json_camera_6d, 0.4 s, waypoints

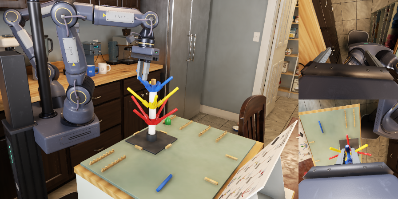R -29 -92 984, -13 97 20, -77 -23 60, 19. L -464 -344 1461, -2 94 33, 67 26 -70, 110. Base. Camera 580, 2 -94 -33
{"right": {"position": [-0.029, -0.092, 0.984], "rotation": [-0.626, 0.078, -0.776, -0.769, -0.227, 0.597], "gripper": 0.019}, "left": {"position": [-0.464, -0.344, 1.461], "rotation": [0.744, -0.207, 0.636, 0.668, 0.262, -0.696], "gripper": 0.110}, "base": [0.000, 0.000, 0.000]}

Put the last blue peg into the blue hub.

{"right": {"position": [-0.028, -0.095, 0.983], "rotation": [-0.625, 0.078, -0.776, -0.770, -0.226, 0.597], "gripper": 0.026}, "left": {"position": [-0.464, -0.344, 1.461], "rotation": [0.744, -0.207, 0.635, 0.668, 0.262, -0.696], "gripper": 0.110}, "base": [0.000, 0.000, 0.000]}
